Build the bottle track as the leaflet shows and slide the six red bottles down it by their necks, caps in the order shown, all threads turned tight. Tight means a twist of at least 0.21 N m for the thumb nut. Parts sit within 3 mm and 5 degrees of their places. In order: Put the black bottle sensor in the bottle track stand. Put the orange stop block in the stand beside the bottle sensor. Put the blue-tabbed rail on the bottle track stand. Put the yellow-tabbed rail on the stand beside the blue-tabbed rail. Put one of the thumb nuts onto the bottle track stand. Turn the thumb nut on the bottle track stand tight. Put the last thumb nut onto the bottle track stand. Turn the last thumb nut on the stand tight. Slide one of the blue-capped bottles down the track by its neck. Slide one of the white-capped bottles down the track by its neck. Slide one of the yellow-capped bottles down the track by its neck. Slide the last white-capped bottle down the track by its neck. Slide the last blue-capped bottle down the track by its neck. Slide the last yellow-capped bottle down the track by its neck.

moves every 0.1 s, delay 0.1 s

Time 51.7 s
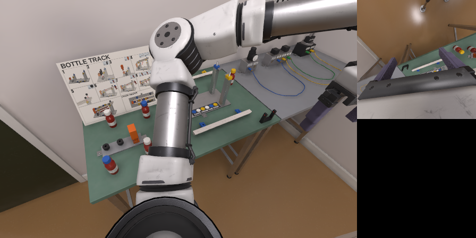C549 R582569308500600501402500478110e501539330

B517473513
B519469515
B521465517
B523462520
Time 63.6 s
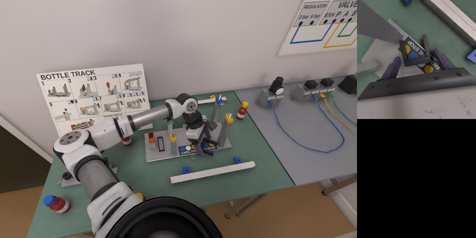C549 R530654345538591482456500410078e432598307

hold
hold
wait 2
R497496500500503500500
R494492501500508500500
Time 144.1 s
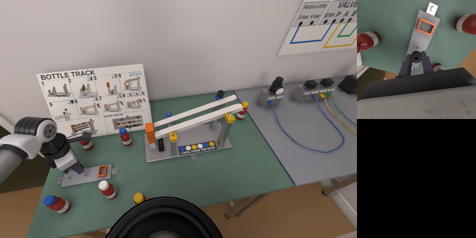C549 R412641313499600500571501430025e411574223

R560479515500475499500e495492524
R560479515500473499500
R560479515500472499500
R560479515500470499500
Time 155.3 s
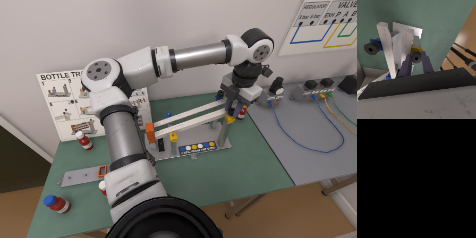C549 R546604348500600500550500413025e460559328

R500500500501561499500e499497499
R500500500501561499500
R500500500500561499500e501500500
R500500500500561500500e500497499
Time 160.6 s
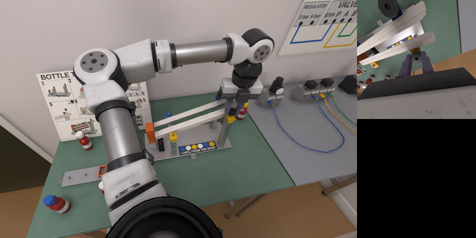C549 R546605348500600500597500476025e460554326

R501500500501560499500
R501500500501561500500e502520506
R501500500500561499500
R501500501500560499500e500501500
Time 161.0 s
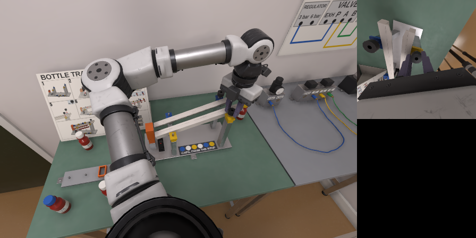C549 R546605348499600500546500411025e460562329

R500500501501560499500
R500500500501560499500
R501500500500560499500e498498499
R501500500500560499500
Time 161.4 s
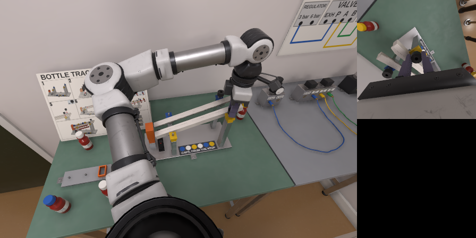C549 R546605348500600500473500404025e460562329

R501500500501560499500
R500499500501561499500e500498499
R500499500500561499500e499493498
R500499500501560499500
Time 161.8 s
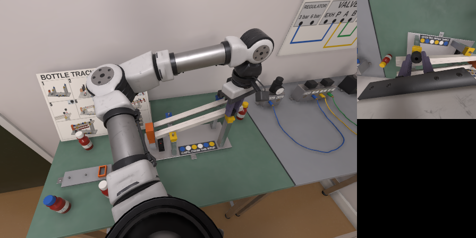C549 R546605348500600500410499457025e460561328

R501499500501560499500e500500500
R501499500500560499500e500496499
R500499500500560499500
R500499500500560499500
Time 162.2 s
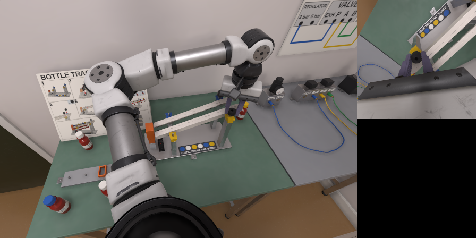C549 R547605348499600500409499540025e460560328

R500499500500557499511
R500499500500537499500
hold
R500500500500502499500
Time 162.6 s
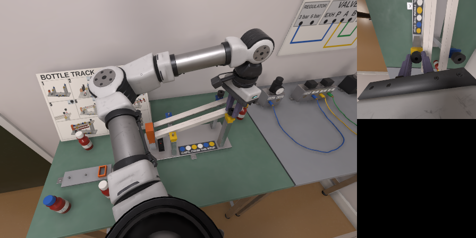C549 R546605348499600500459500591030e461564329

hold
hold
hold
R500500500500477500500
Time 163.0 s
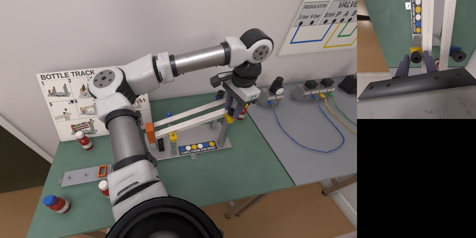C549 R546605348500600500461500592036e460565329

R500500500500453500500
R500500500500441500500
R500500500499441500500
R500500500499441500500
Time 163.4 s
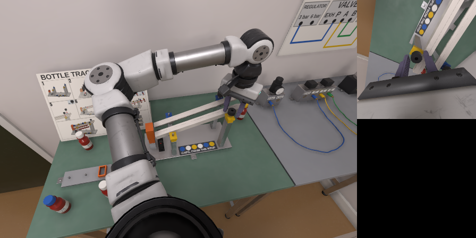C549 R546605348500600500414500551036e460561328

R500500500499441500500
R501500500500440500500
R501499500500440500500
R500499500499441500500
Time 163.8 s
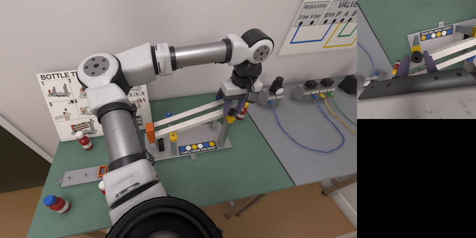C549 R547605348500600500405500470036e460555327

R500500500499441500500
R500500500500441500500e500491497
R500500500500441500500e500495498
R500500500500441500500e499501500
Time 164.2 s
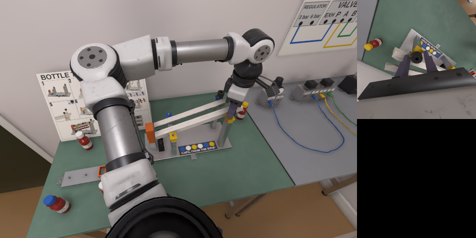C549 R547605348500600500459500409036e460549325

R499500500499440500500e500503501
R500500500499440500500
R500500500500440500500e500500500
R500500500500441500500e500500500
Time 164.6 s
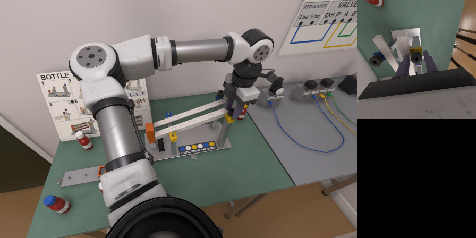C549 R546605348500600500542500409036e460548324

R500500500500441500500e500503501
R500500501500441500500e500500500
R500500500500441500500e500498499
R500500500499440500500e500502501
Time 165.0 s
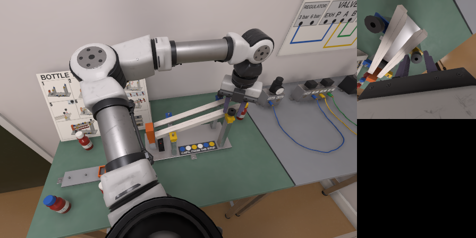C549 R547605348500600500595500470036e460549324

R500500500499440500500
R500500500499441500500e501502501
R500500500500441501500e500500500
R500500500500441500500e501497499
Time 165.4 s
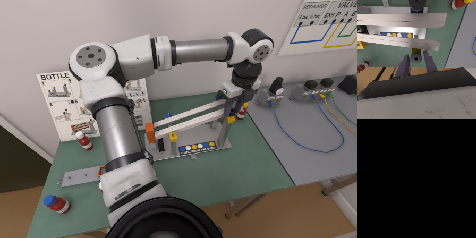C549 R546605348500600500585500552036e460548324

R500500500500444500479e500500500
R500500499499464500500
R500500500499486500500
hold
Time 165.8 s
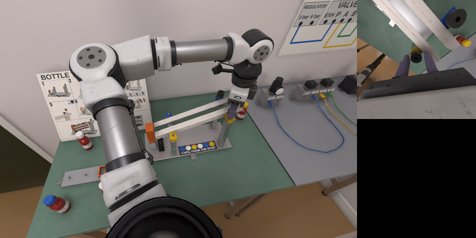C549 R546605348500600499538501593026e460548324

hold
hold
R500500501501504500500
R500500501501523500500e500511504
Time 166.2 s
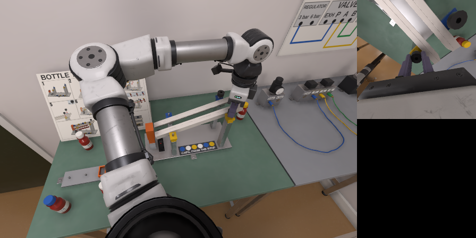C549 R546605348500600499538501593025e460548324

R500500501501545500500
R500500501501557500500
R500500501501560499500
R500500501501560499500
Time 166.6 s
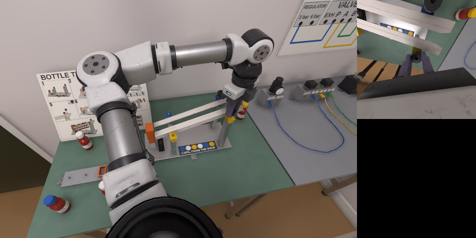C549 R546605348499600499585501553025e460554326

R500500501501559499500
R500500501501559499500
R501500501501560499500
R501500501500560499500e499502500
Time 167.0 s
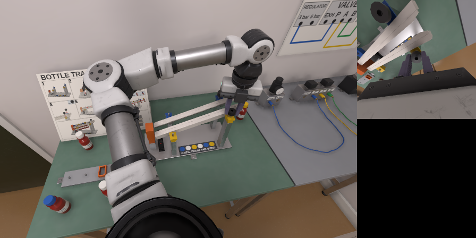C549 R546605348499600500596501472025e460559328

R501500501500559498500
R500500501500559498500
R501500501500560499500e497500499
R501500501500560499500
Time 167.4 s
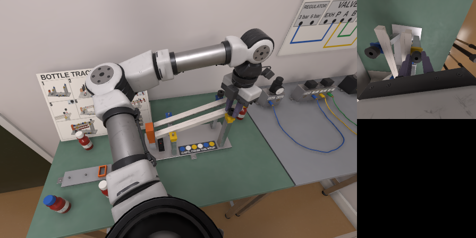C549 R546605348499600500542500409025e460561329

R501500501500559499500
R501500501500559499500e499498499
R501500500500560499500e498494498
R501500500500560499500
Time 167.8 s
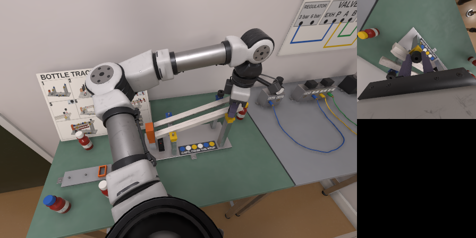C549 R546605348499600500460500408025e460561329

R501500500500559499500e500500500
R501500500500559499500e500496499
R501500500500560499500
R501500500500560499500e499502500
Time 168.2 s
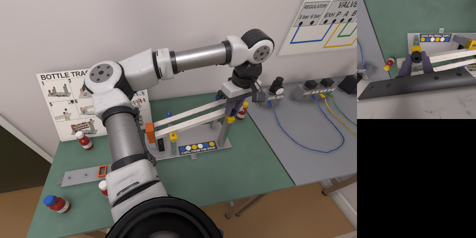C549 R546605348499600500405499469025e460560328

R501500500500559499500e497496498
R500500500500559499500
R500500500500560499500
R500500500500560499500
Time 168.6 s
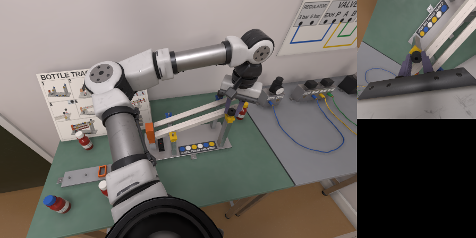C549 R546605348499600500414499551025e460560328

R500500500500556499511
R500499500500536499500
hold
R500500500
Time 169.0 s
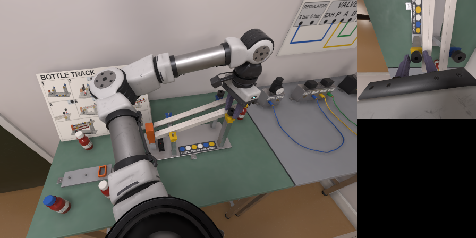C549 R546605348500600500461499592036e461565329

hold
hold
R500500500499477500500
R500500500499453500500
R500500500500441500500
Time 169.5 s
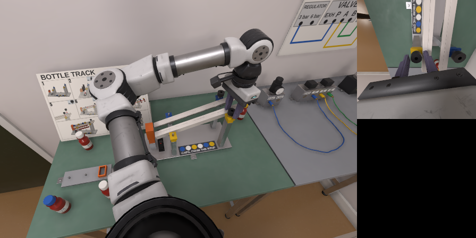C549 R546605348500600500451500587036e460565329

R500500500500441500500
R500500500499441500500
R500499500499441500500
R500500500499441500500
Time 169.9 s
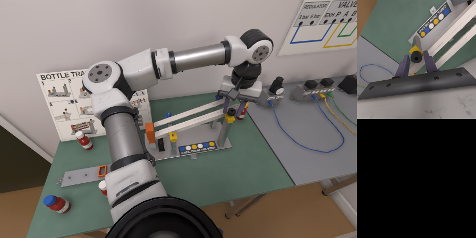C549 R546605348500600500403500522036e460559328

R501500500500441500500
R500500500500440501500
R500500500499440500500
R500499500500441500500
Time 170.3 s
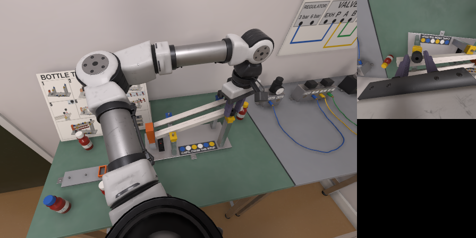C549 R546605348500600500419500442036e460552326

R500500500500441500500e500494498
R500500500500441500500e500498499
R500500500499441500500e499503501
R500500500499440500500e500501500
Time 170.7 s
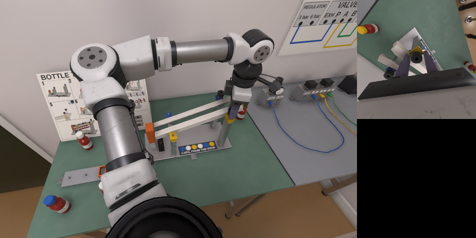C549 R547605348500600500500500400036e460548324

R500500500500440500500
R500500500500441500500e499501500
R500499500500441500500
R500501500499441500500e500505502
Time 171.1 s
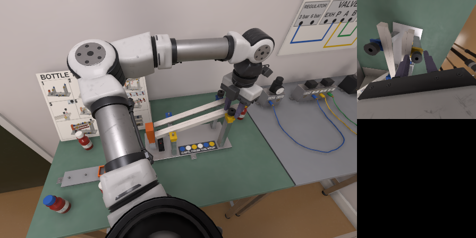C549 R546605348500600500568500426036e460547324

R500500500500440500500e500503501
R500500500500440500500e500503501
R500499500500441500500e500500500
R500500500499441500500
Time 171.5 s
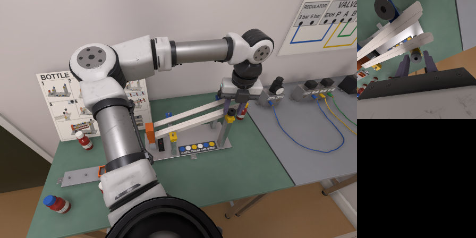C549 R547605348500600500600500502036e460548324

R500500500499441500500e500500500
R500500500499440501500e501501501
R500501500500444500479
R500500500500464500500
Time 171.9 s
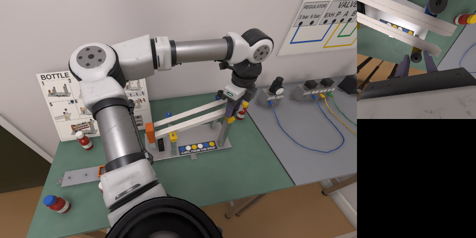C549 R547605348500600500565500576036e460548324

R500500500500486500500
R500500500
hold
hold
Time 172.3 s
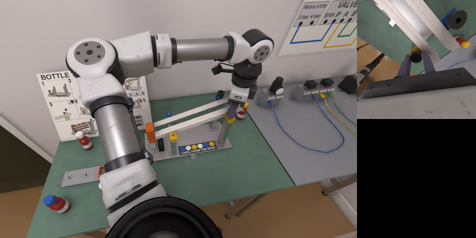C549 R546605348500600500538500593026e460546323

R500500501500504500500
R500500501500523500500
R500500501501545500500
R500500501501556500500
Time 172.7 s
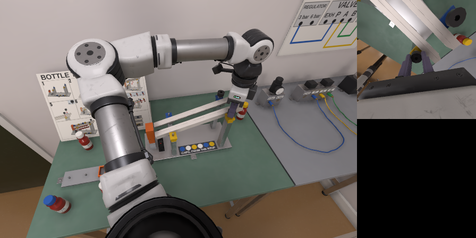C549 R546605348500600500556500583025e460548324

R500500501501559500500e499520507
R500500501500559499500
R500500501500560499500
R500500501501560499500
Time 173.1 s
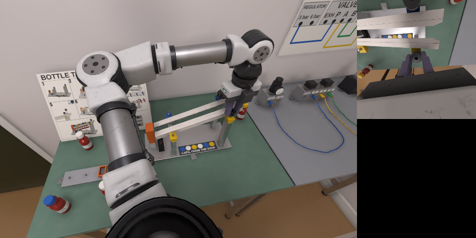C549 R546605348499600500597501525025e460554327

R501500501501559499500
R501500501500559499500
R501500501500560500500e501507502
R501500501500560499500e500501500
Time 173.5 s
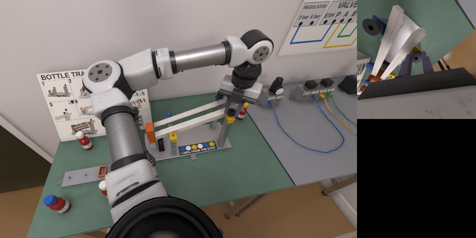C549 R546605348499600500577500436025e460561328

R501500501500559499500
R501500501501559499500e500505501
R501500501501559499500e499497499
R501500501501560499500
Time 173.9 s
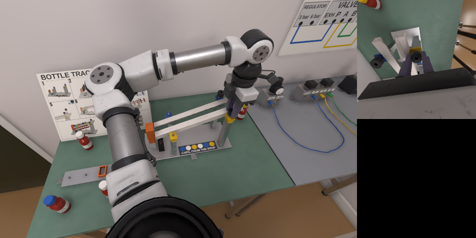C549 R546605348499600500504500400025e460561328

R501500500501560499500
R501500500501559499500e499498499
R501500500500559499500
R501500500500559499500
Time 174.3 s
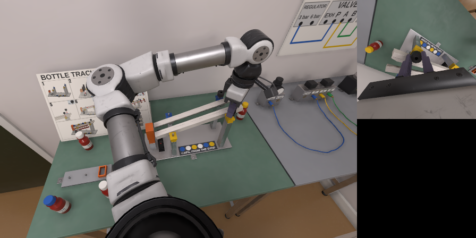C549 R546605348499600500436499423025e460561328

R501500500500559499500e500501500
R501500500500559499500e498494498
R501500500500559499500
R500500500500559499500e500506501
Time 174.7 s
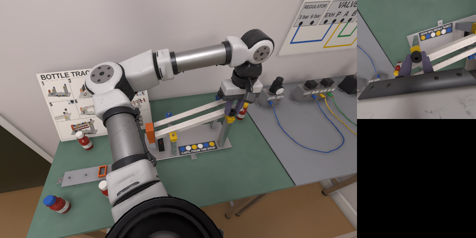C549 R546605348499600500400499496025e460561328

R500500500500555499500e498496498
R500499500500536499500
R500499500500515499500
hold
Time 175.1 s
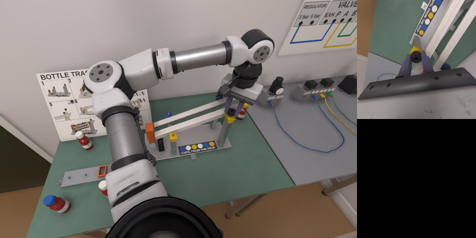C549 R546605348499600500421499562025e460560328

hold
R500500500500502500515
hold
hold
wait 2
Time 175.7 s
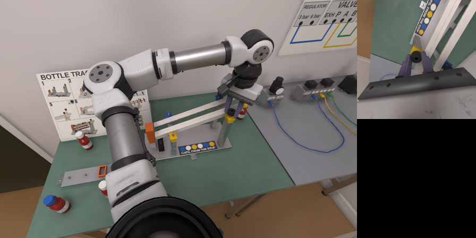C549 R546605348500600500423500564032e460560328

hold
R500498500
R500493500
R500486500
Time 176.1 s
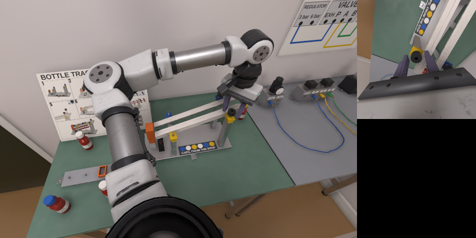C549 R546605348500600500424500565040e460560328

R500479500
R500476499
R500478500
R500484500
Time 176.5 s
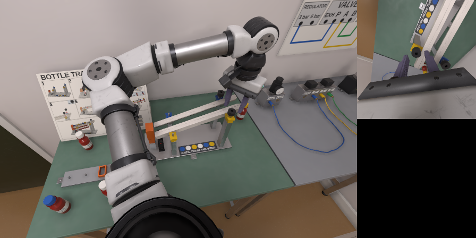C549 R546597348500600500424500565040e461556328

R500492500
hold
hold
R500500500
B498496500
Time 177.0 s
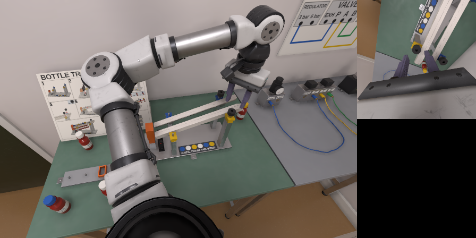C549 R546593348500600500424500565040e461554327

B494489499
B490480498
R502500499500500500500 B486473498
R502500500 B483467497
